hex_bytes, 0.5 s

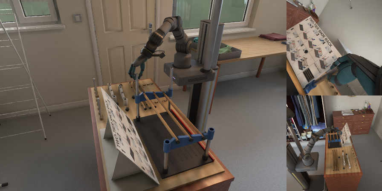R -39 404 853, -10 99 -10, -84 -14 -53, 14, tips 13 29 104, 19 56 103, 3 54 102. Base. Camera 704, -1 51 86, 100 2 0

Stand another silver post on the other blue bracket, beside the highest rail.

44293466A7CF7DD88584E7FF75380D80186081881987782A800800800
